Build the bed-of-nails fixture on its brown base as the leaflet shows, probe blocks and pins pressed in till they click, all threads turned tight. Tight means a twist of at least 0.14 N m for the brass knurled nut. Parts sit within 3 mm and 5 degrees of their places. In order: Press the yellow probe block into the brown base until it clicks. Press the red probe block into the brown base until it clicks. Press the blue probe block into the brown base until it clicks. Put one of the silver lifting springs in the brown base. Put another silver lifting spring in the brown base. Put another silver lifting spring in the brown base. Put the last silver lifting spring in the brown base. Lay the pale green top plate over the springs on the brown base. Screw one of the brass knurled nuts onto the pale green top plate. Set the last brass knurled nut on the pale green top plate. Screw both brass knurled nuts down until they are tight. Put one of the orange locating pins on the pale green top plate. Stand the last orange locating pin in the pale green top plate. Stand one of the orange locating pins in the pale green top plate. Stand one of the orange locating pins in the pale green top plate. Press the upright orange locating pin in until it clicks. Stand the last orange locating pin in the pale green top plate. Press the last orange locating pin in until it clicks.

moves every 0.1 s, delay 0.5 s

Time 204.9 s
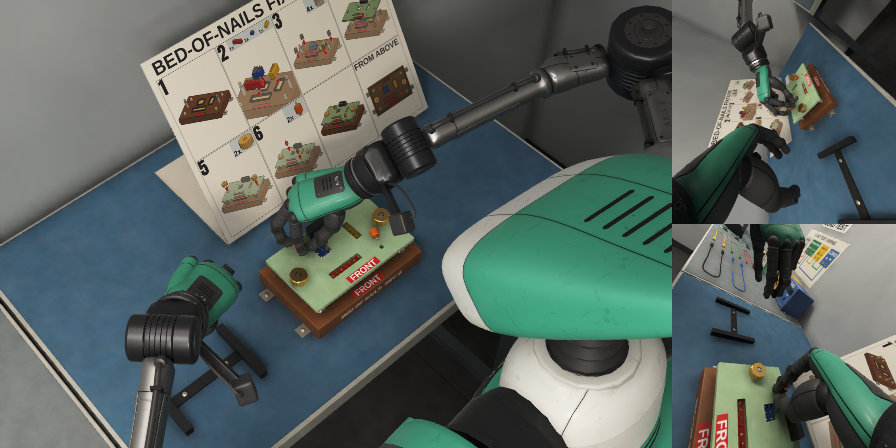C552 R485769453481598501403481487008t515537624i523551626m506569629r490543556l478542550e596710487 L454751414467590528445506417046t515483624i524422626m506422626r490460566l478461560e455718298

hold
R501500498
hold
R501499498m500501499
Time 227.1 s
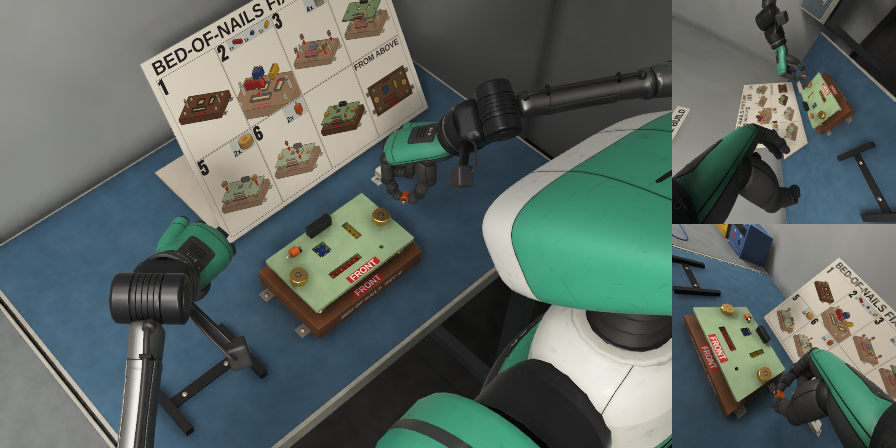C552 R521765473497600500408497539002t515533624i517556626m506545563r490542556l478542551e630710475 L454732414467590529445506417046t515483624i524422626m506422626r490460566l478461560e457711301

R508504511500519500500
R509503512500519499500
R509503512500519499500
R509503512500519500500
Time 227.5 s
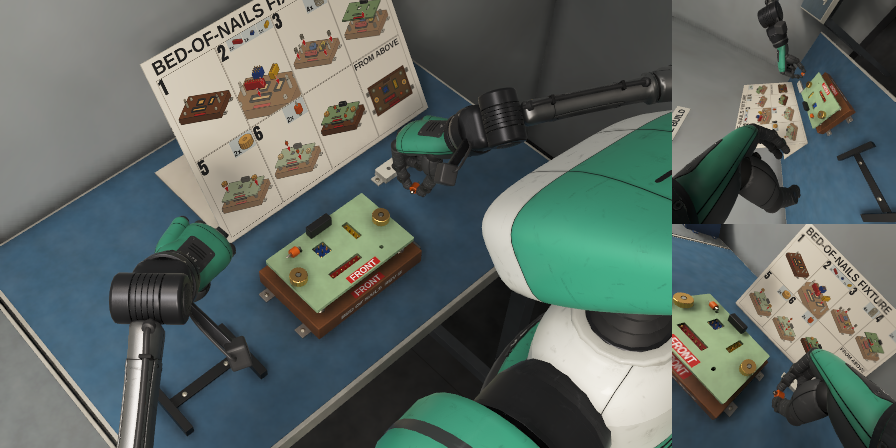C552 R525766479498600502423497563002t515533624i517556626m506545563r490542556l478542551e630711475 L454732414467590529445506417046t515483624i524422626m506422626r490460566l478461560e457711301

R509503512500519500500
R509503512501520499500
R508503511501520499500e490504504
R508503512500519500500
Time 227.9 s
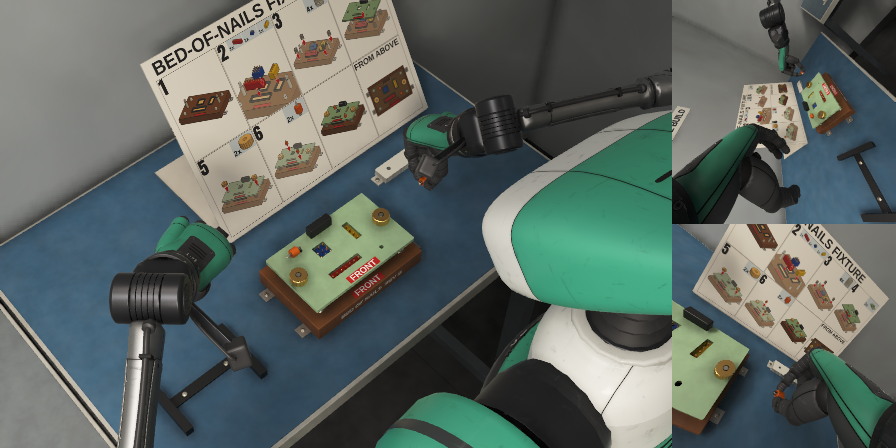C552 R529768484499600502444498583002t515533624i517556626m506545563r490542556l478542551e628713475 L454732414467590529445506417046t515483624i524422626m506422626r490460566l478461560e457711301

R509503512500519500500
R509503512500519500500
R509503512500519500500
R509504511500520499500
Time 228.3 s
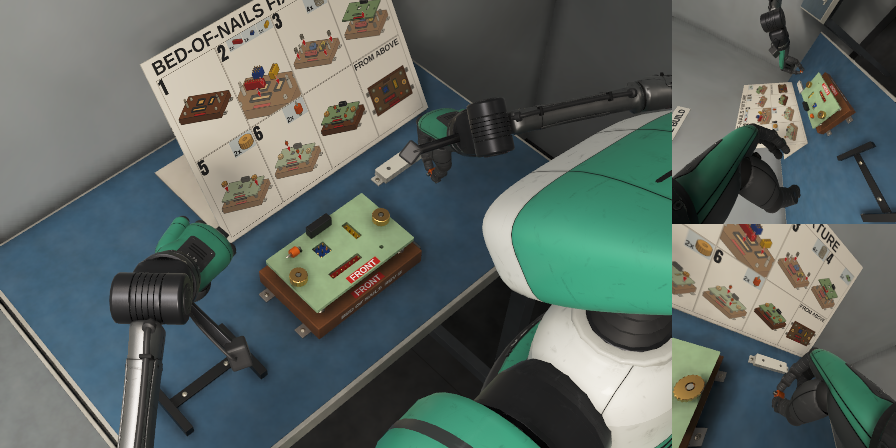C552 R532769489500600503470497595002t515533624i517556626m506545563r490542556l478542551e625715476 L454732414467590529445506417046t515483624i524422626m506422626r490460566l478461560e457711301

R509504512500520499500
R508503512500519500500
R509503512500519500500
R509503511500519500500
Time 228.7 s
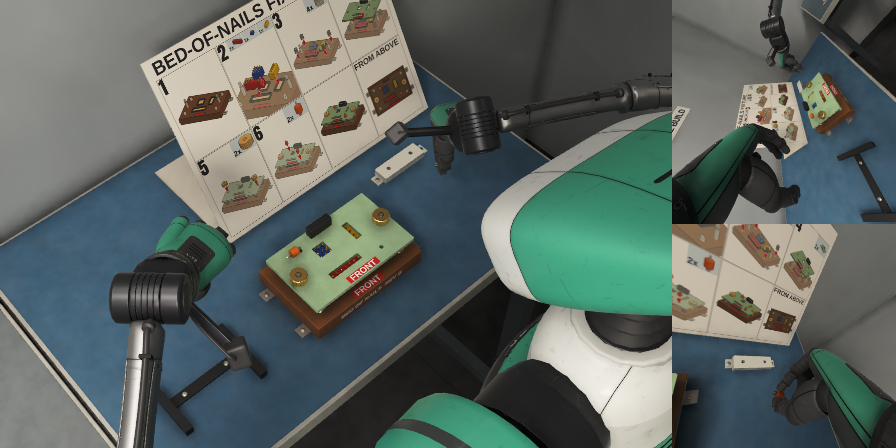C552 R536771494500600503498497600002t515533624i517556626m506545563r490542556l478542551e622717477 L454731414467590529445506417046t515483624i524422626m506422626r490460566l478461560e457711301

R509503512500519499500
R509503512500519499500
R509503512501520500500
R508504511501519500500t503510497m500500499r500501500
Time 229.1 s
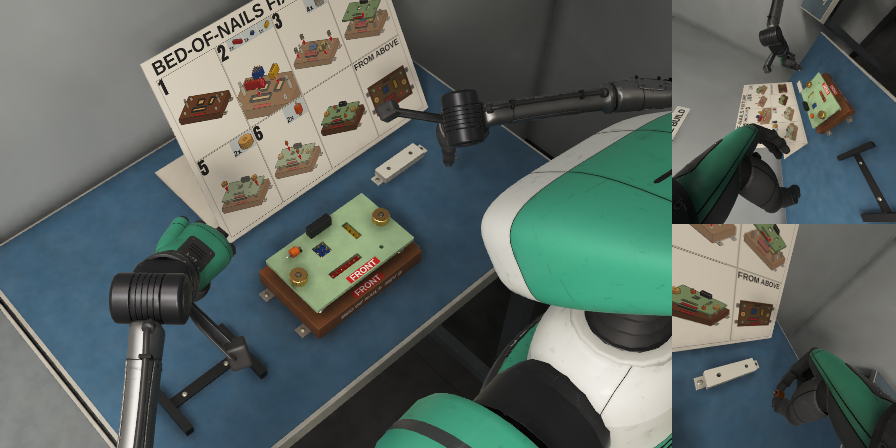C552 R540772499501600503527497596002t515533624i517556626m506545563r490542556l478542551e618720477 L454732414467590529445506417046t515483624i524422626m506422626r490460566l478461560e457711301

R507509509500516500500
R505515507500511500500e493504500
R503515504500506499500
R501511502
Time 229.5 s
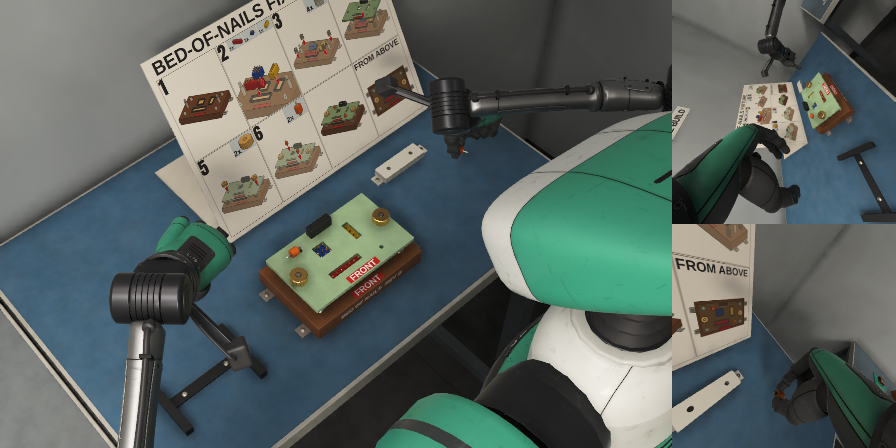C552 R544774504502600503553497585002t515533624i517556626m506545563r490542556l478542551e614722477 L454732414467590529445506417046t515483624i524422626m506422626r490460566l478461560e457711301

R500506500
R501503500
hold
hold
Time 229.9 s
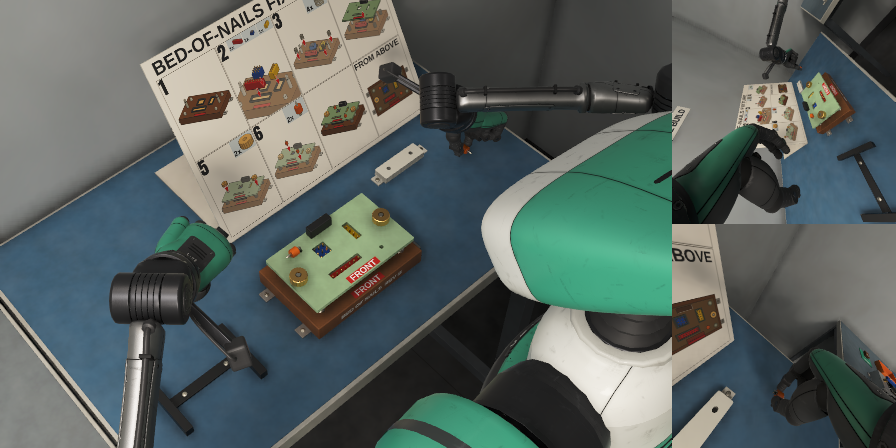C552 R546779508503600502567496574002t517533624i517556626m506545562r490543556l478542551e612724477 L454732414467590529445506417046t515483624i524422626m506422626r490460566l478461560e457711301

hold
Rt500510497
hold
hold
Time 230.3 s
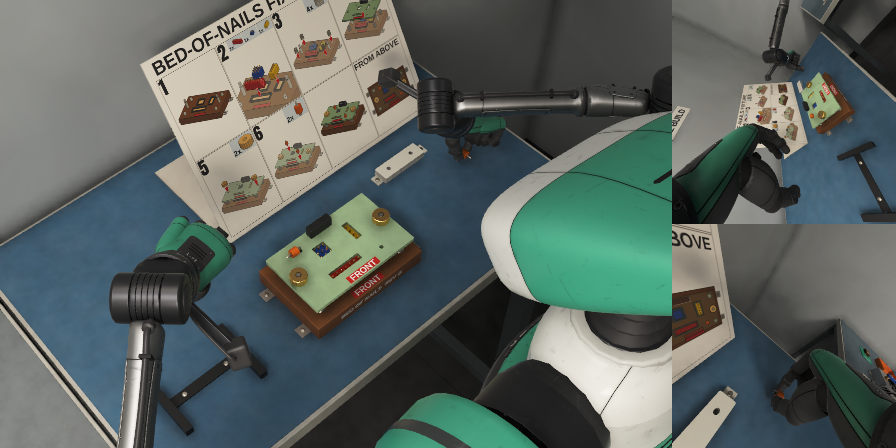C552 R546781508504600502567496574002t517533624i517556626m506545562r490543556l478542551e611725477 L454732414467590529445506417046t515483624i524422626m506422626r490460566l478461560e457711301

R500502500
R500505500
R500505499
R500504500
R499503500
hold
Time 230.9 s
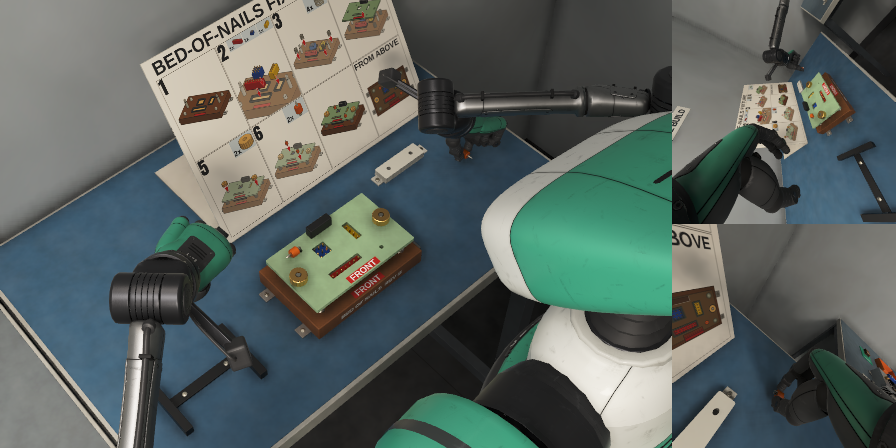C552 R546781508504600502567496574002t516534624i517556626m506545562r490543556l478542551e611725477 L454732414467590529445506417046t515483624i524422626m506422626r490460566l478461560e457711301

hold
hold
Rt500505499i500495499
Rt499500500i500499500
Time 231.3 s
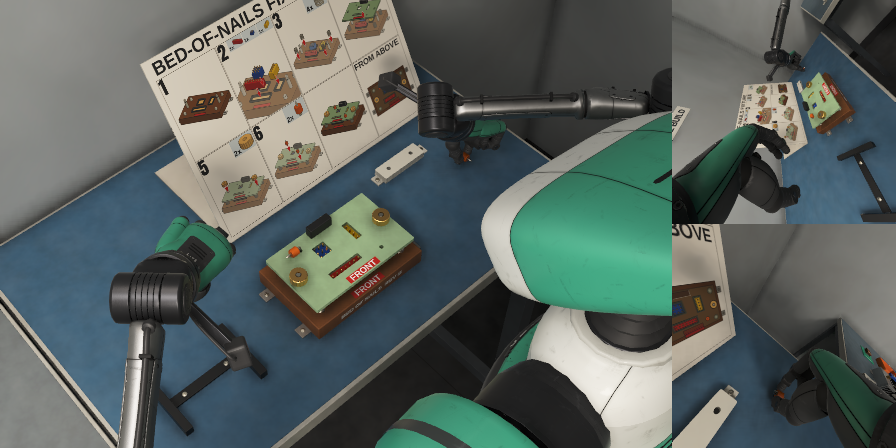C552 R546783508504600502567496574002t516534624i517556626m506545562r490543556l478542551e611726477 L454732414467590529445506417046t515483624i524422626m506422626r490460566l478461560e457711301

Rt500499500i500501500
Rt500498500
Rt500498500i500502500
Rt500497500i500503500
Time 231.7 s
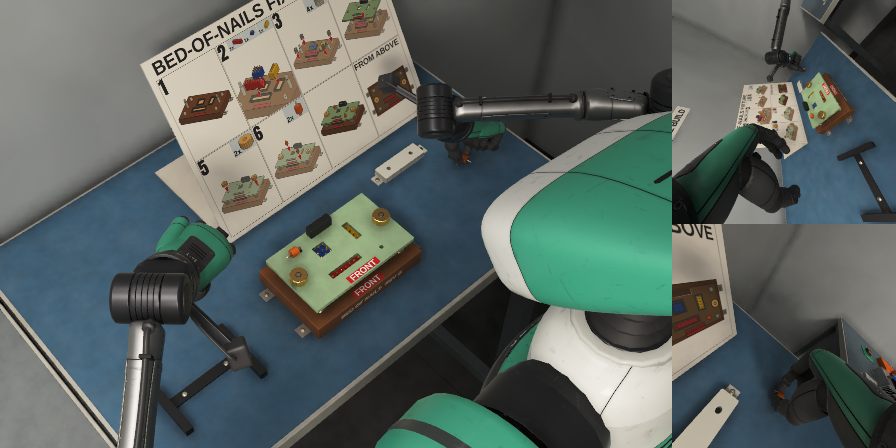C552 R546783508504600502567496574002t516534624i517557626m506545562r490543556l478542551e611726477 L454732414467590529445506417046t515483624i524422626m506422626r490460566l478461560e457711301

Rt500491500i499510500m500499504r500499502l500498502
Rt500490499i499509499r500497504l500499503
Rt499491499m500499507r500498506l501498506
Rt499496500m500500505r500499504
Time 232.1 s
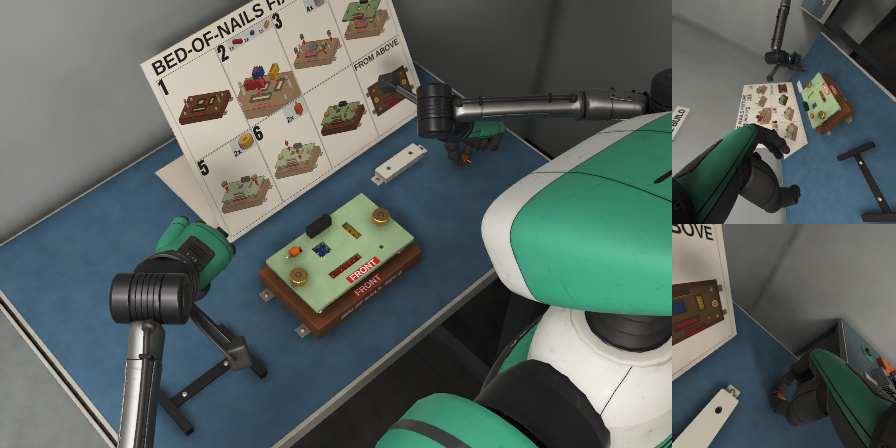C552 R546783508504600502567496574005t516532625i516558626m506545562r490543556l478542551e611726477 L454732414467590529445506417046t515483624i524422626m506422626r490460566l478461560e457711301

Rt499502500m500500503l500500503
Rt500504500m500500502r500500502l500500502
R501499500t500505500m500500502
R501496500t500502500m500500502r500500502
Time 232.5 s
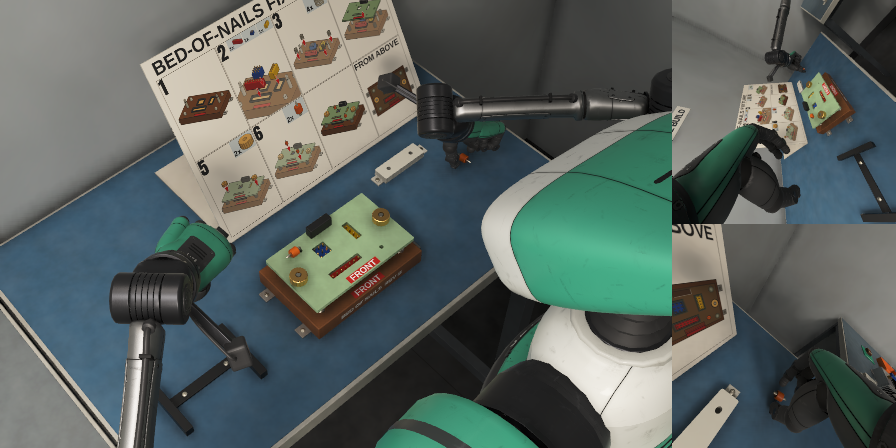C552 R546783508504600502567496574018t516522624i516567625m506543567r490540560l478540555e611726477 L454732414467590529445506417046t515483624i524422626m506422626r490460566l478461560e457711301

R500492500m500500502r500500502l500500501
R500487500m500500502
R500481499m500500502
R499474499e501488504
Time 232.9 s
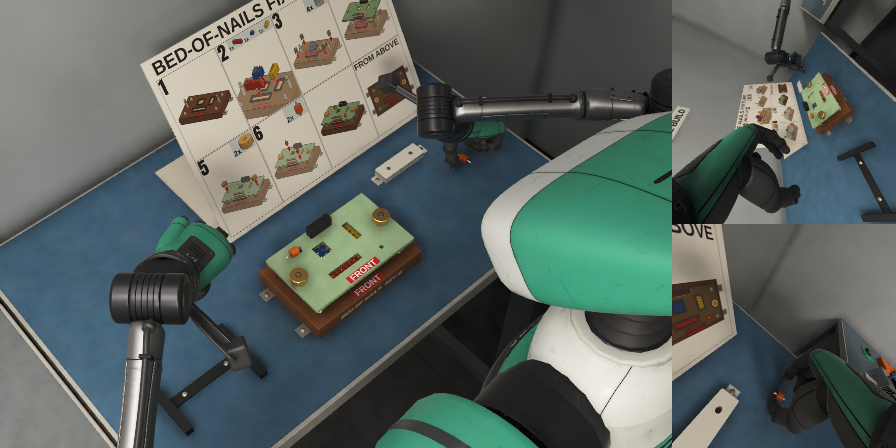C552 R546783508504600502567496574016t515525624i516568625m506543571r490540564l478539558e611726477 L454732414467590529445506417046t515483624i524422626m506422626r490460566l478461560e457711301

R493471494500496501500e498481507
R483472486500489500500e494479508
R476479478500484500500e490487506
R472487475500481500500e487495503
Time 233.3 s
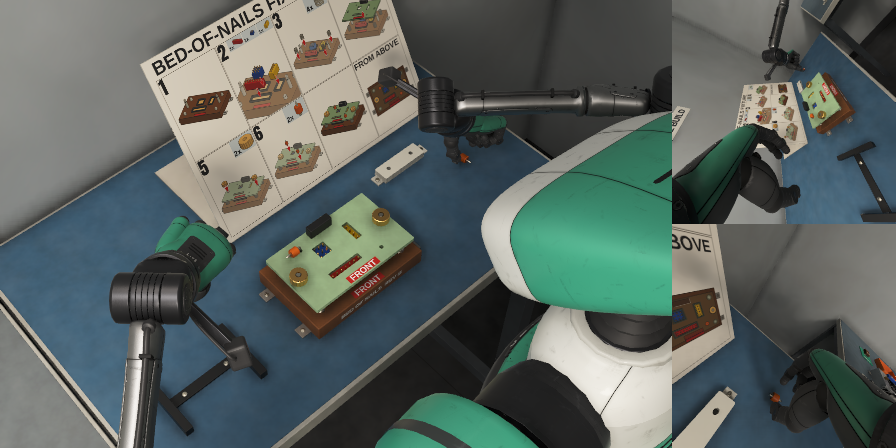C552 R546778508504600502567496574015t515525624i516568625m507543574r490540566l478539559e612724477 L454732414467590529445506417046t515483624i524422626m506422626r490460566l478461560e457711301

R471494474500480500500
R470496475500480500500
R471496475499481500500
R471495475500481500500
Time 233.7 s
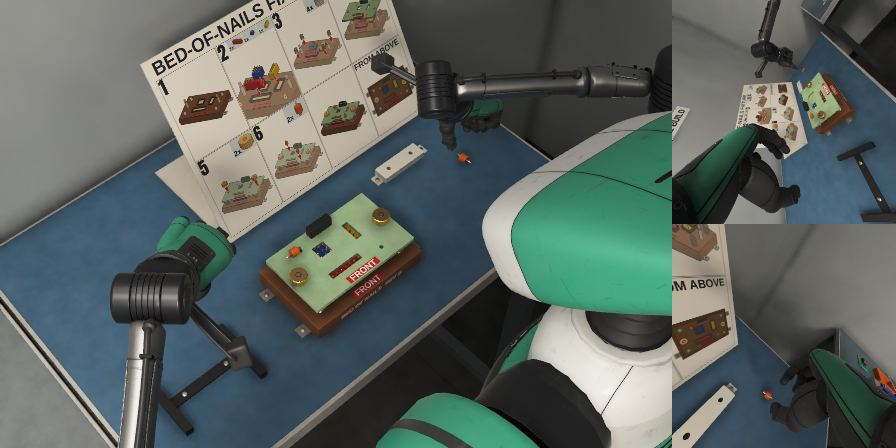C552 R540767502503600503556496582015t515525624i516568625m507543574r490540566l478539559e609717480 L454732414467590529445506417046t515483624i524422626m506422626r490460566l478461560e457711301

R471495474500480501500
R471496474500480501500e483499500
R471496475500481500500e482498500
R471495475500481500500e482499499
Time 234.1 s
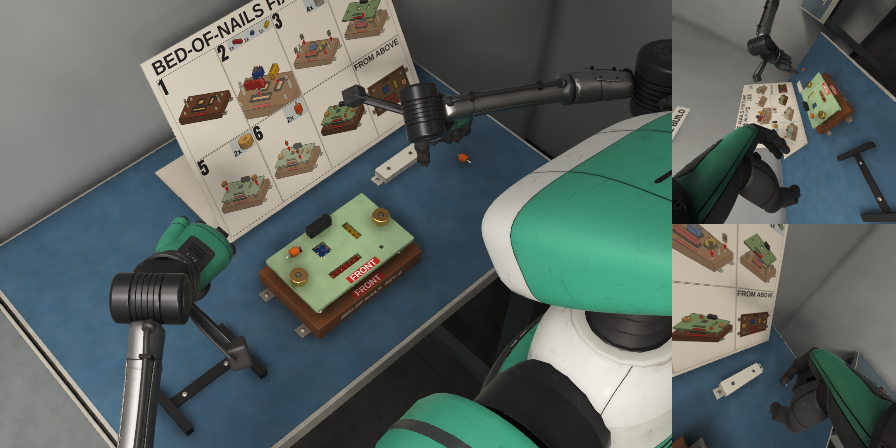C552 R527764492502600503530496595015t515525624i516568625m507543574r490540566l478539559e603718480 L454732414467590529445506417046t515483624i524422626m506422626r490460566l478461560e457711301

R471495475500480500500e482499499
R471495475500480501500
R471495474499481501500
R471494474499481501500
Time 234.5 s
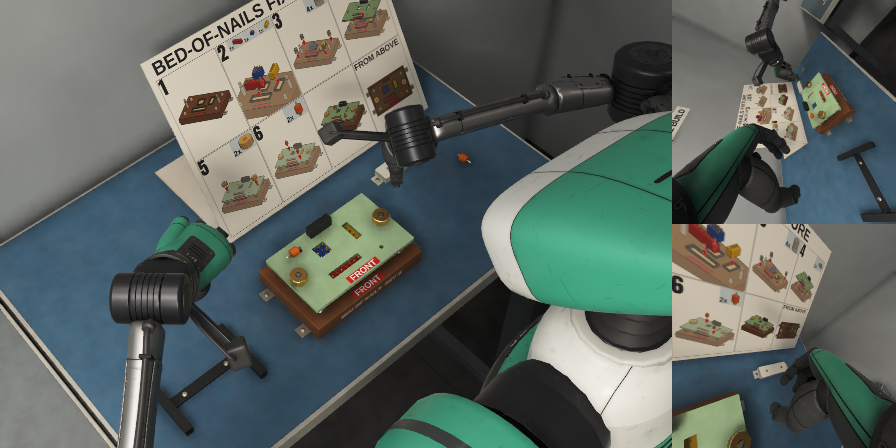C552 R515763481501600504502496600015t515525624i516568625m507543574r490540566l478539559e595718480 L454732414467590529445506417046t515483624i524422626m506422626r490460566l478461560e457711301

R471495475500480500500
R471496475500480500500
R471496475500481501500e482496496
R471495475500481501500e482495496
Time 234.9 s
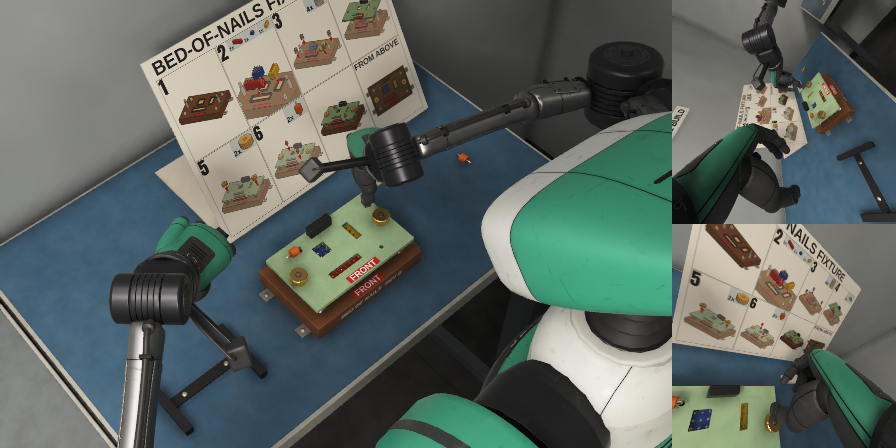C552 R502761470500600504473496596015t515525624i516568625m507543574r490540566l478539559e587718480 L454732414467590529445506417046t515483624i524422626m506422626r490460566l478461560e457711301

R475499478500483501500e485498495
R481508483500487500500
R488513490500492501500
R495512495499496501500
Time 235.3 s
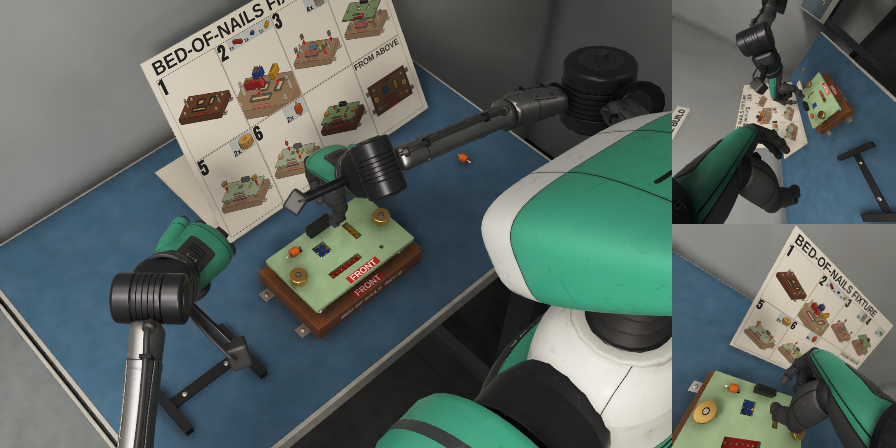C552 R489759459499600503446496584015t515525624i516568625m507543574r490540566l478539559e579718478 L454732414467590529445506417046t515483624i524422626m506422626r490460566l478461560e457711301

R500508499
R501504501500500500500
hold
hold
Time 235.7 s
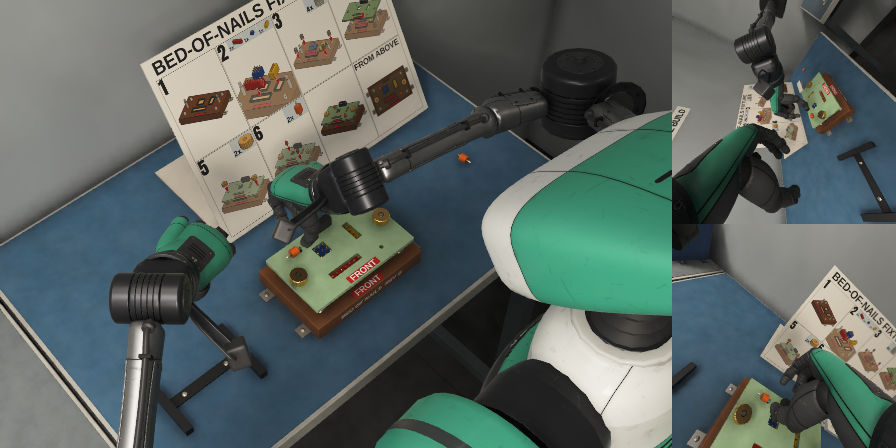C552 R481761452498600503431496572015t515525624i516568625m507543574r490540566l478539559e573718476 L454732414467590529445506417046t515483624i524422626m506422626r490460566l478461560e457711301

hold
hold
hold
hold
